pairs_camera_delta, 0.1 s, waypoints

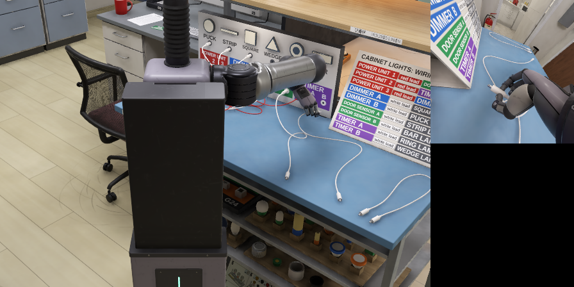R 353 -101 1855, 33 73 60, 29 53 -80, 1, tips 15 29 89, 16 47 91, 6 38 53, -9 36 48. Base. Camera 1796, 1 -85 -52

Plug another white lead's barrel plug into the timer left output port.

position x=-6 y=-18 z=+28 rotation rx=-2.7 ry=-8.2 rz=-10.0 grip=-1 thumb thumb_x=+3 thumb_y=+19 thumb_z=-11 index index_x=+4 index_y=-19 index_z=-14 middle middle_x=+0 middle_y=+0 middle_z=+0 ring ring_x=+0 ring_y=-1 ring_z=+1 | base forward=+0 left=+0 turn_left=+0.0
